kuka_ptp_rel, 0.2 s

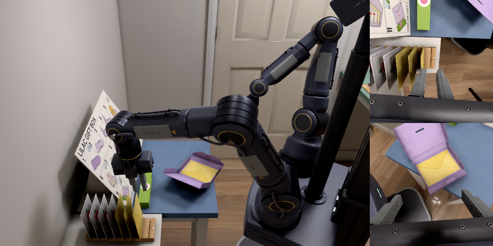R joints 23 9 43 137 2 21 -52, 323 -50 141, 22 52 -83, 92 -39 0, 110. L joints 25 20 11 84 -21 79 -70, 431 387 186, -12 -7 -99, -86 -49 14, 18. Torso joints 472. Base. Camera -31 903 880, 42 -71 -56, -86 -52 1

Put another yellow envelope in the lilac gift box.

R: PTP_REL {A1 0.05, A2 -0.03, A3 0.03, A4 0.03, A5 0.06, A6 -0.01, A7 -0.07}
L: PTP_REL {A1 1.78, A2 1.27, A3 -1.20, A4 -0.04, A5 -0.26, A6 -2.97, A7 -1.05}
